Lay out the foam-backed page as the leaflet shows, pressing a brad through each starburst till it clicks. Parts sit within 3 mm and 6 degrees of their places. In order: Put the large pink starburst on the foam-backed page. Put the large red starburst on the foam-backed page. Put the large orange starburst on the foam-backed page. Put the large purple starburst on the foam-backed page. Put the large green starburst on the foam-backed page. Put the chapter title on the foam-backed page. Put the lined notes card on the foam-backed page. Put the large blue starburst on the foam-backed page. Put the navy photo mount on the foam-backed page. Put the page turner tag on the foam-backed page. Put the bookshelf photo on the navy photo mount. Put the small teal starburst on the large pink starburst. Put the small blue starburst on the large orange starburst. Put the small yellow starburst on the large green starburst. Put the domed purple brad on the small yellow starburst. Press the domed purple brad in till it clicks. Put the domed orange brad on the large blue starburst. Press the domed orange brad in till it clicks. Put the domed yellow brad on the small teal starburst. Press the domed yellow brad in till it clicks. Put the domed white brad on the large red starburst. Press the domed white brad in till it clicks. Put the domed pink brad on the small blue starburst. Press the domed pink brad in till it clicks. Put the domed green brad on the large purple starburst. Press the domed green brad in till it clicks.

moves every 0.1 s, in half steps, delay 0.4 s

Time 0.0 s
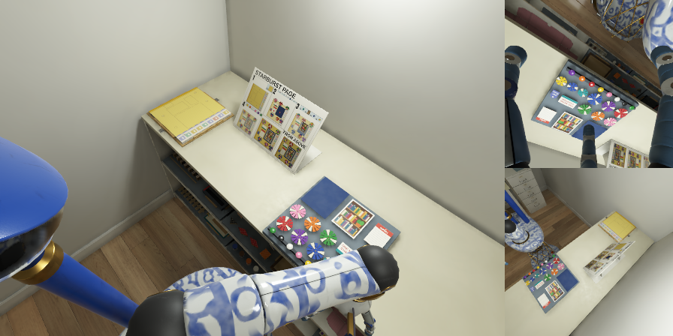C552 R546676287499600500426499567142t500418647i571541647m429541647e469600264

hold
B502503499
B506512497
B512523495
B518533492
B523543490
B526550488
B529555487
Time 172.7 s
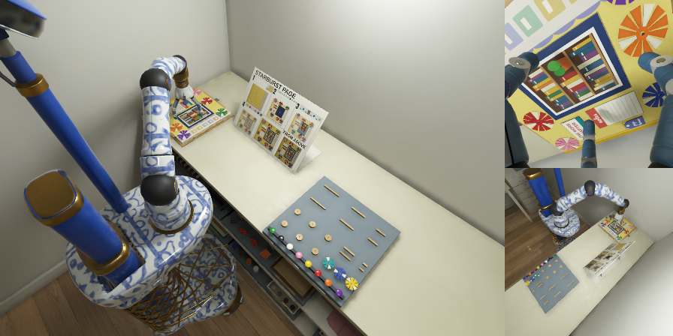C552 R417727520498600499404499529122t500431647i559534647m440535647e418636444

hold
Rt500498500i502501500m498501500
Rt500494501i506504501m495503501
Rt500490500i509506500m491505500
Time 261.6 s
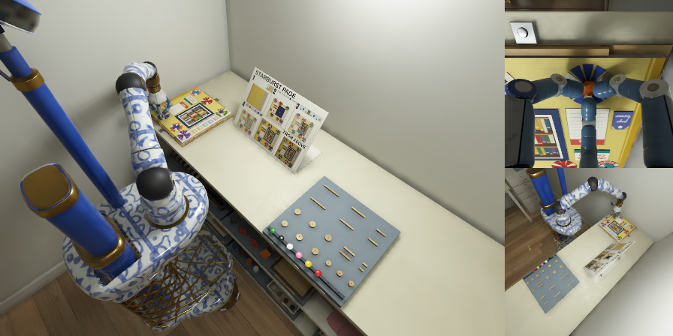C552 R383736524500600500477500597013t500485632i512507633m488507632e395643450

R501518498t500505500i495497499
Rt500505500i494497499
Rm506498499
hold
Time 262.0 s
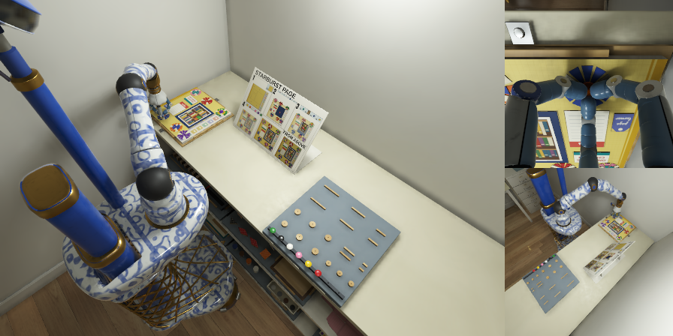C552 R383737524500600500477500597006t500490632i509505633m490505633e395644450

Rm506498499
R501512496
R501508496
R501498496t500502498i495499497m504499497
R504488495t500503498i495498497m505499497
R511476487500502500500i496498497m504498497
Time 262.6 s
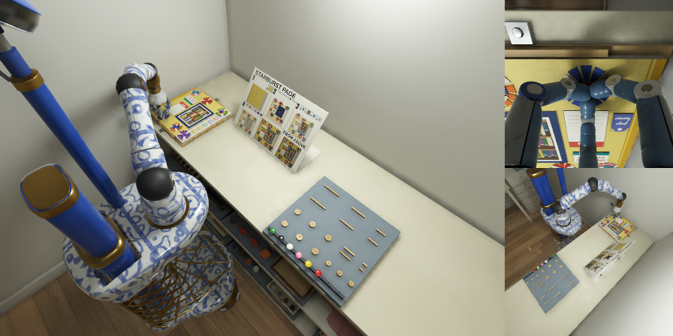C552 R382737524500600500477500597002t500494633i509504634m490504633e395644450

R522470474500504500500
R542478449500508500500t500498499i501500498m499500498
R560490428500510500500t500488500i509505499m492505499
R571496415498512499500t500483501i514508499m487508499
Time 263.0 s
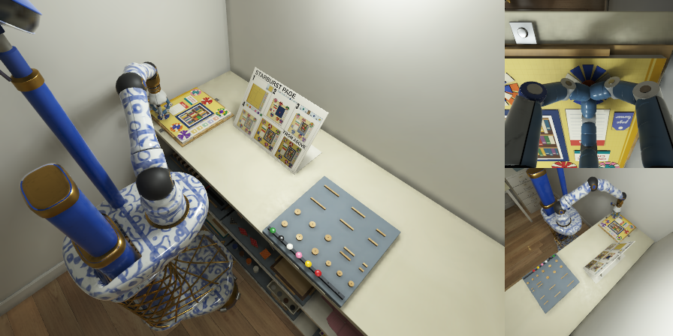C552 R383736523500600500477500597000t500494633i507504633m492504633e395643450

R572498413498514499500t500483501m487508501
R572498413498514499500t500490500
R571496415498512499500
R574496414498512499500i502501500e525456454
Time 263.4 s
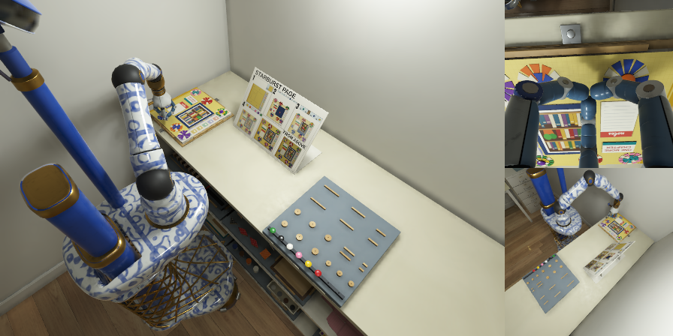C552 R393732512500600500483499599010t500488632i511506632m489506632e398631443

R574498414498514499500
R571498415498514499500
R571498415496514499500
R573498416496514499500
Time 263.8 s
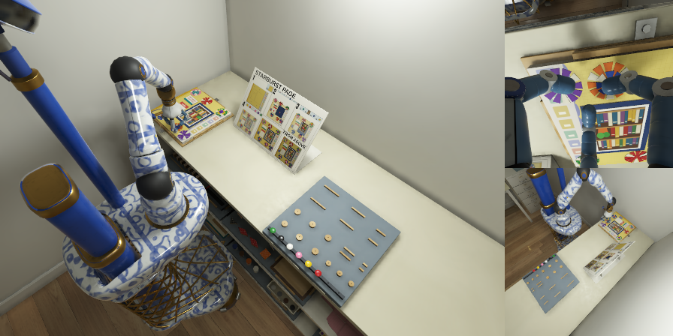C552 R408732494499600501493499600034t500475633i521512632m478513633e405619432

R573498416498514499500
R575498417498514499500
R576498419498512499500
R579498422498512499500
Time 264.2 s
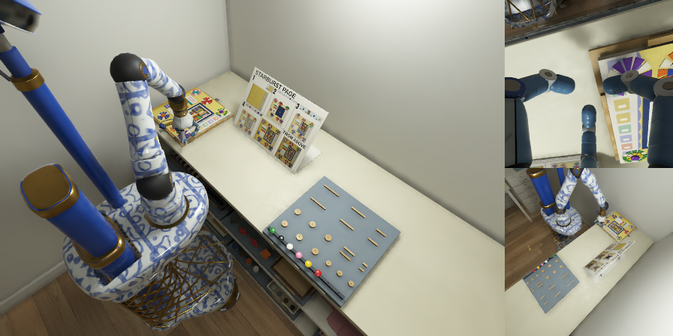C552 R423732476499600500503500600036t500474633i522513632m478513633e411611422

R583498428498514499500
R588498434498514499500
R591498437498514499500
R593500438499514497500e526500492
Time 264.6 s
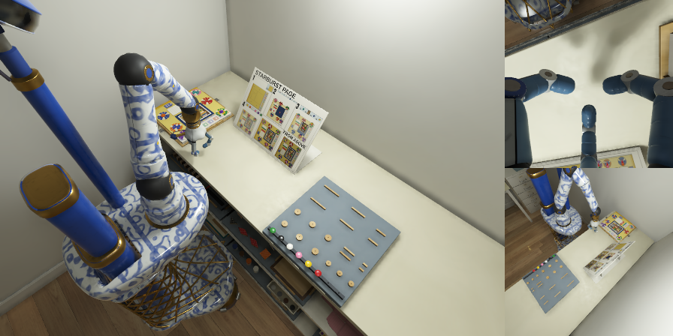C552 R439732458499600500512500599036t500474633i522513632m478513633e419606413

R591500435499512497500
R587500431498512499500
R584498426498514499500
R578498420496514499500
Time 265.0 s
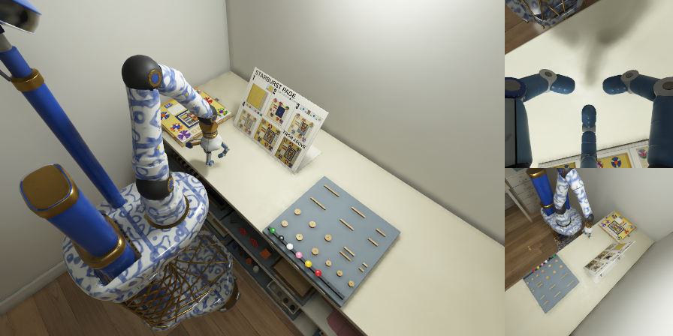C552 R458731444499600500522500597036t500474633i522513632m478513633e426604407

R571500415497514497500
R564500411499514497500
R557500406498514499500
R552498402498512499500
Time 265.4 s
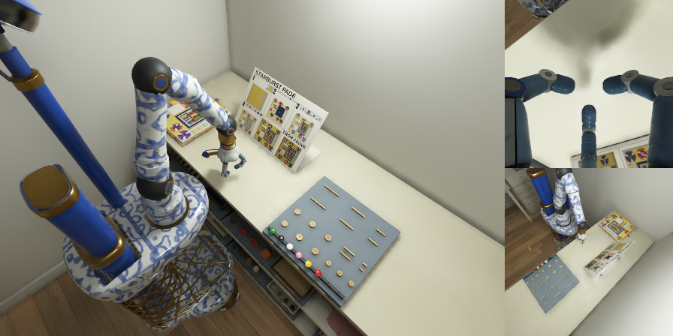C552 R474731431498600501530500595036t500474633i522513632m478513633e433604405

R549498401498512499500
R549498401498512499500e534508489
R551500401498514499500
R556500403498514499500
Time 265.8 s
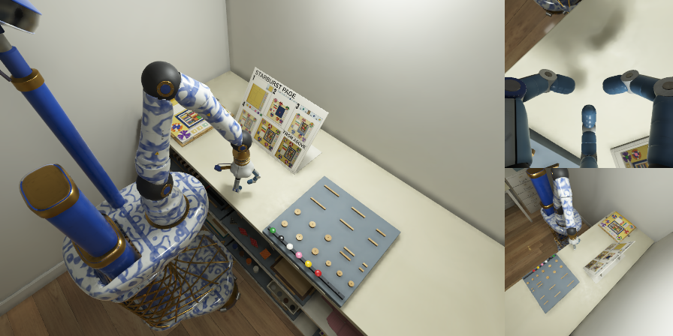C552 R489731410499600500541500591036t500474633i522513632m478513633e440604401

R561500407498514499500
R566500411498514499500
R570500413498514499500
R572500413499514497500
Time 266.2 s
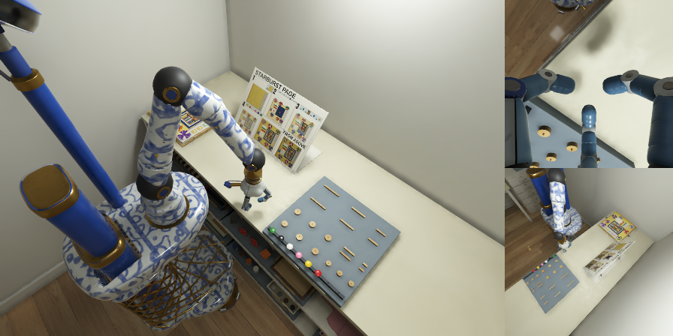C552 R499731389499600500549500587036t500474633i522513632m478513633e447605397

R571500415499514497500
R571500415498512499500e561540479
R573500416498512499500e562544476
R574500414499514497500e560546469
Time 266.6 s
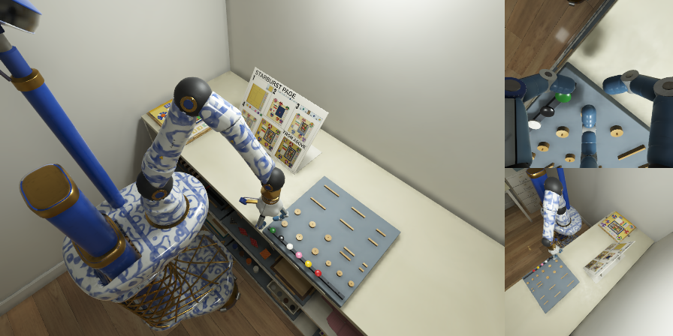C552 R513731370498600500557501582036t500474633i522513632m478513633e460610393

R571500415499514497500
R567500422499512497500
R561500431501512498500
R545500446501510498500
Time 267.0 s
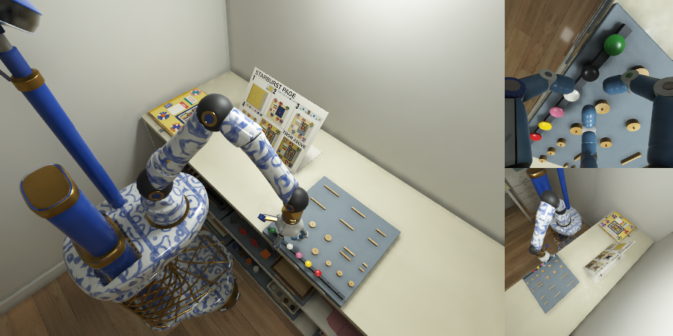C552 R528730352498600500565501576036t500474633i522513632m478513633e473619388

R531498462499506497500
R517498483
R506500496
hold
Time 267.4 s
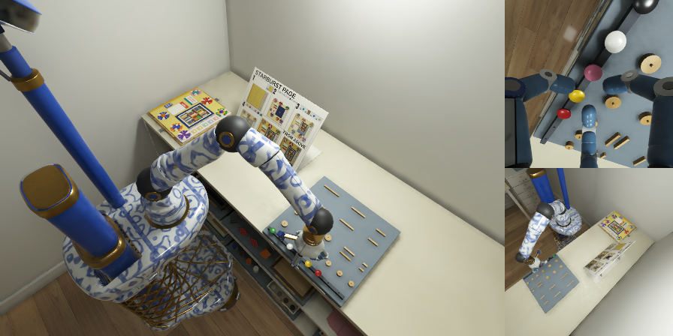C552 R541730337498600500571501571036t500474633i522513632m478513633e484629380

hold
R501514503501502498500
R501528503
R501530503
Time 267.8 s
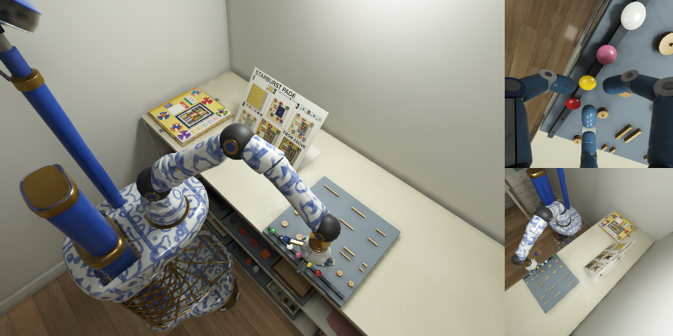C552 R545730332499600500572501569036t500474633i522513632m478513633e487633376

R500524500
hold
R500504500
R499500502501500498500
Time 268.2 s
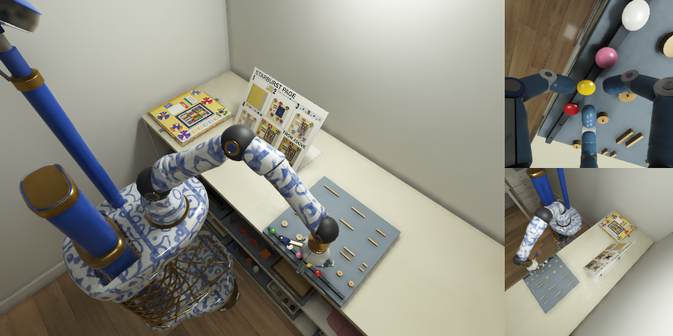C552 R545733332500600500573500568036t500474633i522513632m478513633e487633376

Rt500506500i496498500m505497500
R500498500
hold
Rt500499500i496498501m505497500
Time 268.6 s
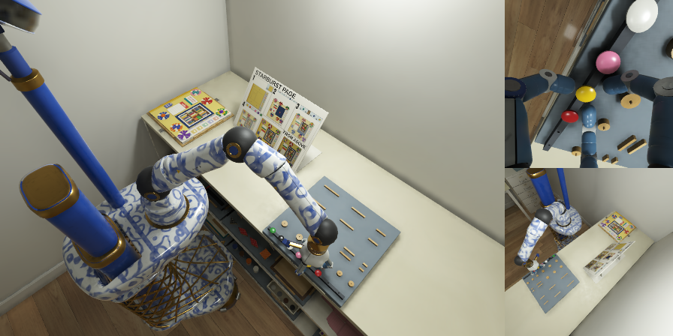C552 R545737333500600500573500568036t500474633i522513632m478513633e488635376

Ri496497501m505497500
Ri496497500m505497500
Ri495497500m505497500
Ri495497500m505497500
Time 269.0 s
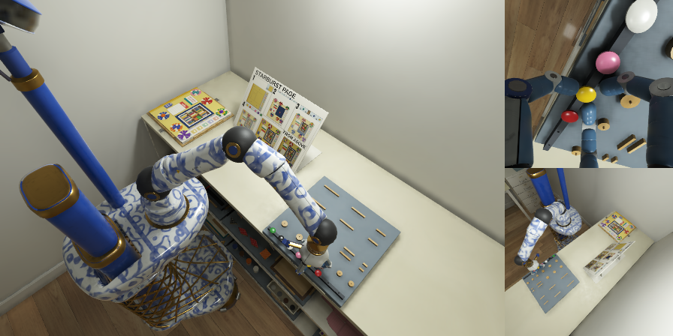C552 R545736333501600500573499568027t500479633i519511632m482511633e488635375

Ri495497500m500500499
Rt500502499i499499499m502499498
Rt500504498i497499497m504498497
Ri498499497
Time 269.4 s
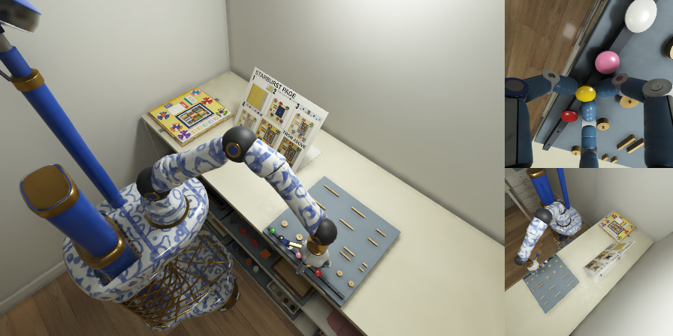C552 R545736333501600500573499568020t500477633i514508633m487507633e488635375

Rt500503499
Rm503497498
hold
hold
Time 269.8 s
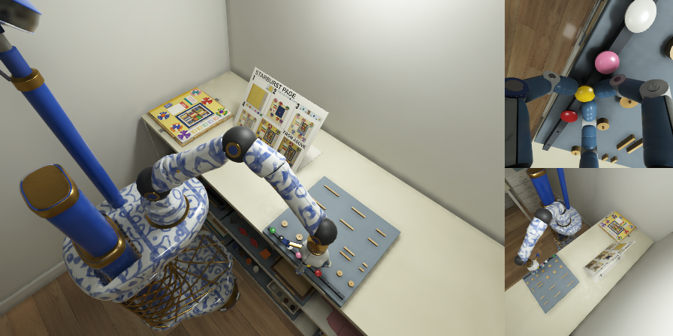C552 R545736333501600500573499568018t500478633i512507633m488507633e488635376

R500494500
R500490500
R500482500
R500476500
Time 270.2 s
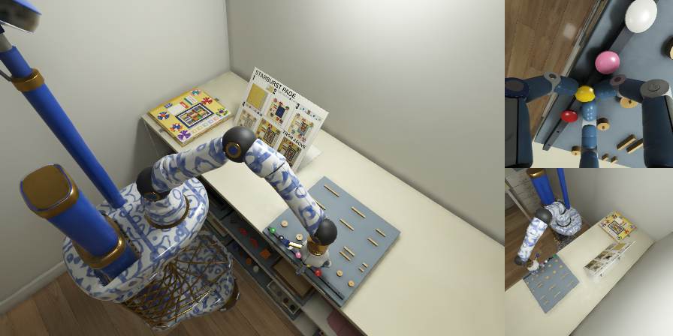C552 R545736333501600500573499568017t500478633i512507632m488507633e488635375

R500468500
R500464500
R500476500
R500492500
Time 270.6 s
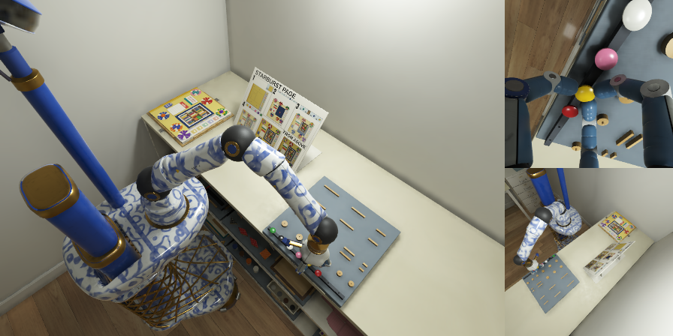C552 R545734333501600500573499568017t500478633i512507632m488507633e488634376

hold
hold
B500501500
B500506500
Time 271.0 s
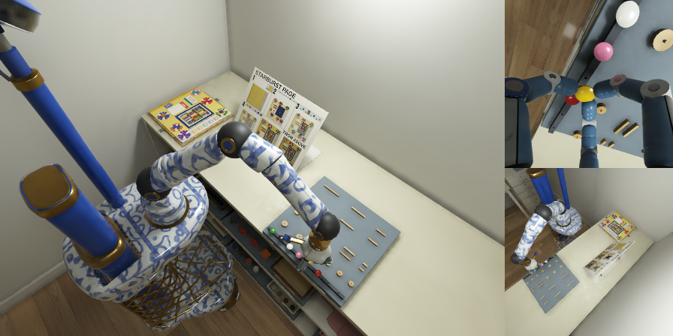C552 R545728333501600500573499568017t500478633i512507632m488507633e486631376

B500515500
B500526500
B500535499
B500544499
B500550500
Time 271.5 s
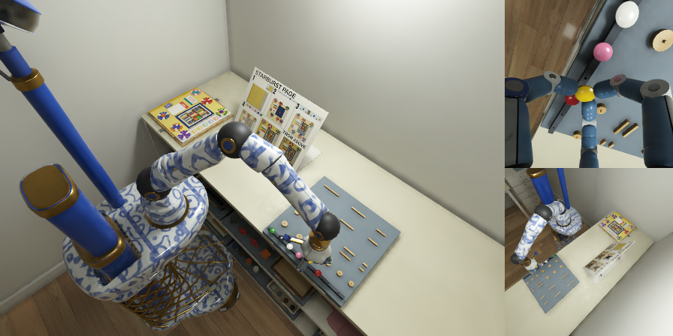C552 R545728333500600500573500568017t500478633i512507632m488507633e485631377

B500555500
B500557499
B500559499
B500556499
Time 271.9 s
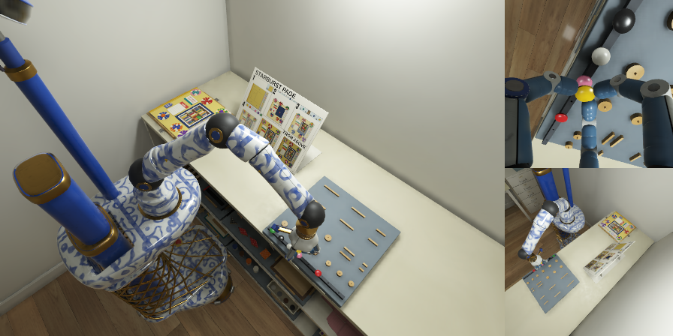C552 R535728343500600500573499568017t500478633i512507632m488507633e475631387

B501551499
B501544499
B500537500
B500527500
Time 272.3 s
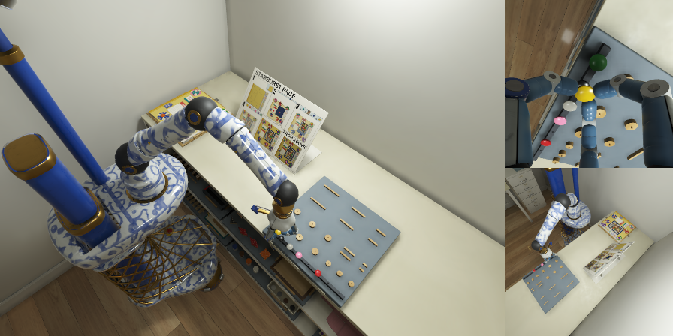C552 R521728358500600500573500568017t500478633i512507632m488507633e459631404

Rt500503498i499499500m502497499 B500516500
hold
hold
hold
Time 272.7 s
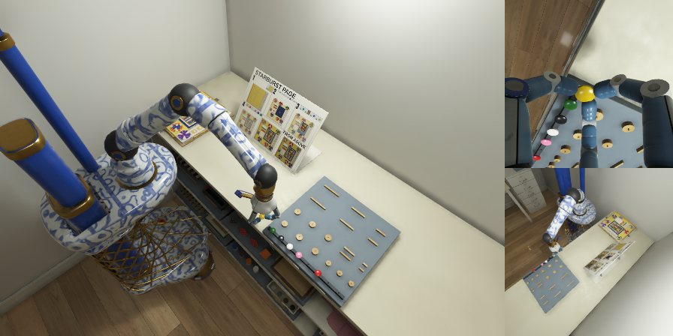C552 R506728374501600500573500568017t500478633i512507632m488507633e446631418

hold
hold
hold
R491500518500496500500
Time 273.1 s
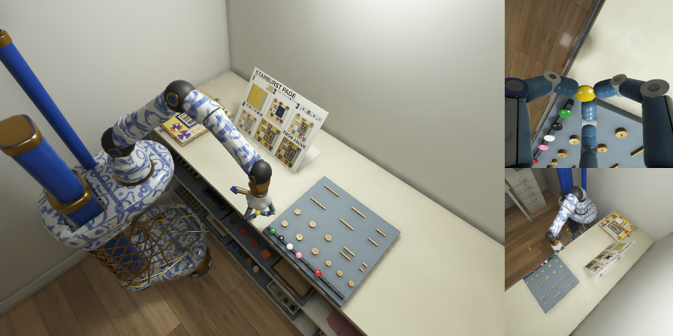C552 R503728377501600500573499568018t500479632i513507633m488507633e444631421

R481500540500492500500
R469498568500488500500
R462498586500484500500
R458498600499482502500
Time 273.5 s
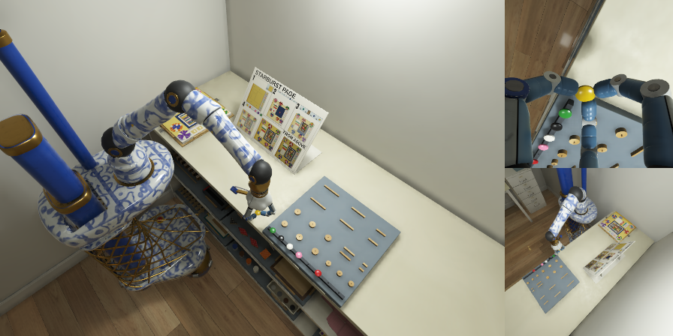C552 R503728377500600500573500568018t500479632i513507633m488507633e444631421

R456498605499482502500
R455498607499482502500i498498498m503497498
R454498604501480503500e454470545
R454500604502480501500e455474543
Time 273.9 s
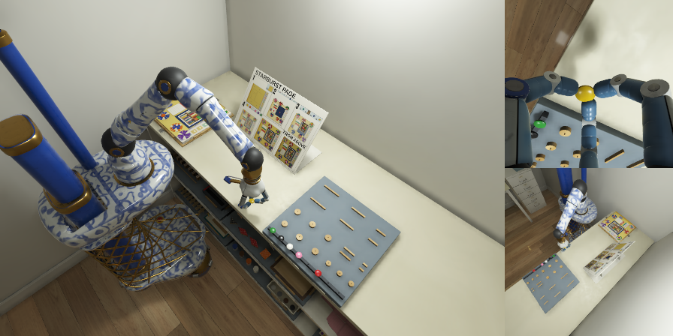C552 R497728390501600500567499574018t500479632i513507633m488507633e438624427

R456500605500482500500
R454498604499482502500
R454498604501480503500
R456500605502480501500
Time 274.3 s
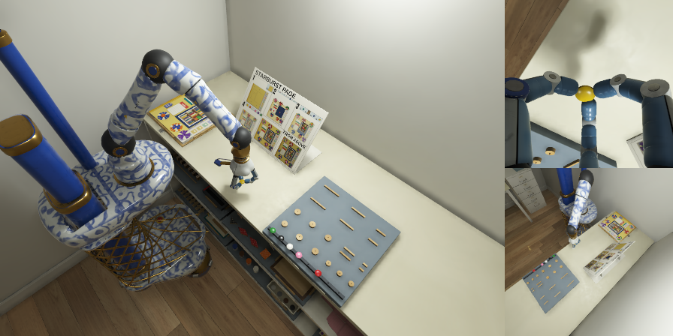C552 R486728415501600500555500583017t500478632i513507632m488507633e428616437

R456500603502482501500
R456498605500482500500
R453500606499480502500
R456500605501480503500
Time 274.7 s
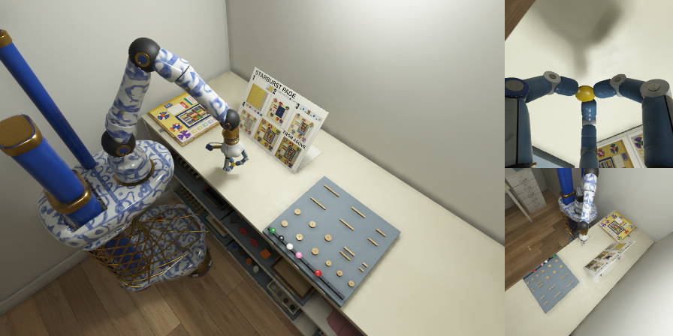C552 R477728437501600500543500590017t500478632i513507632m488507633e417612445

R456500605502482501500
R454498603502482501500
R454500604502480501500e472506537
R456500605502480501500
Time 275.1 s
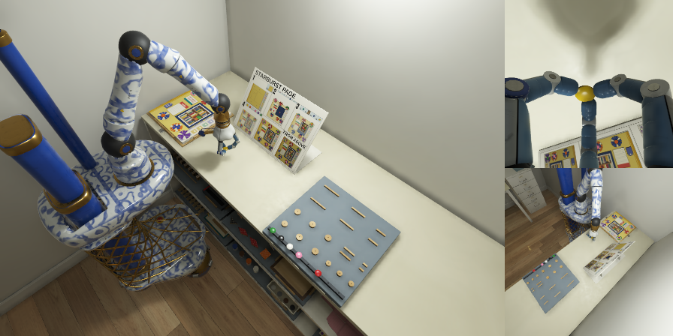C552 R467728459501600499530501595017t500478632i513507632m488507633e409609451

R455500607502482501500
R456500605502482501500
R456500605500480500500
R454500604500480500500
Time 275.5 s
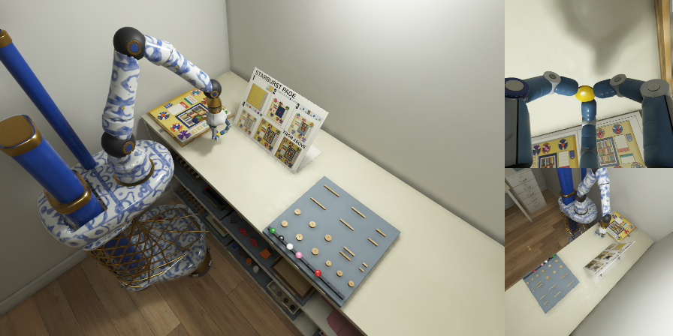C552 R457728482501600500517500599017t500478632i513507632m488507633e403610457

R454500604502482501500
R456500605502482501500i498499499m503497497
R456500605502480501500
R455500607502480501500
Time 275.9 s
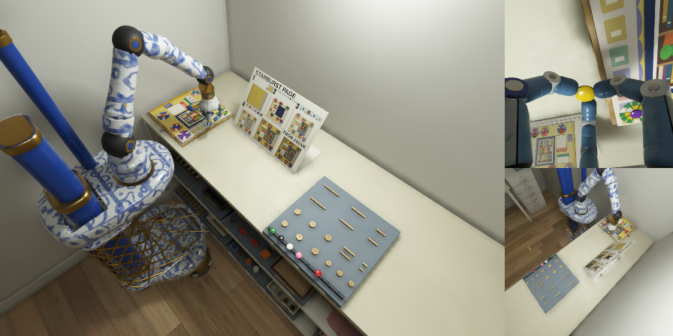C552 R448728504501600499503501600017t500478632i513507632m488507633e399613465

R456500603502482501500e482536549
R456502605502482501500
R456502605502482501500
R456500605502482501500
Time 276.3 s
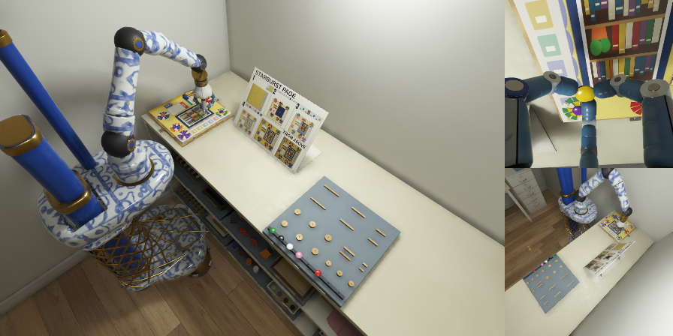C552 R438728526500600499489501599017t500478632i512507632m488507633e396618475

R456500605502480501500
R458500600503482499500
R464502587503484499500
R474500567504488501500
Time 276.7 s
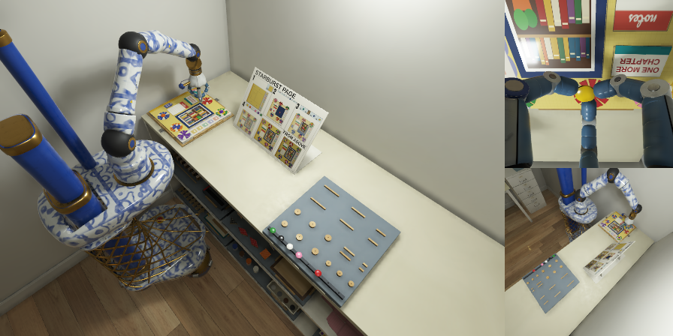C552 R428728549500600499476501597017t500478632i512507632m488507633e393627485

R480500548502492501500
R491500524502496501500
hold
R502500501
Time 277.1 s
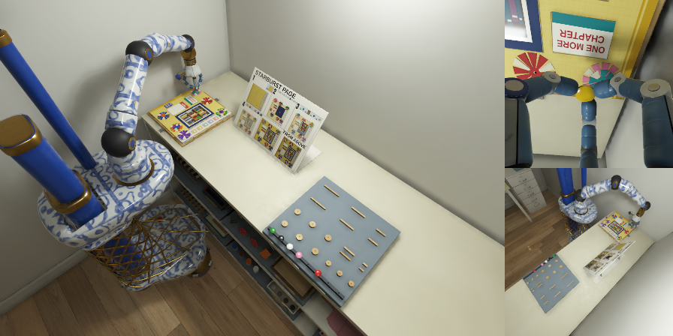C552 R420728568500600499463501593017t500478632i512507632m488507632e391640495

hold
R500502500
R503512499
R503522499503500499500
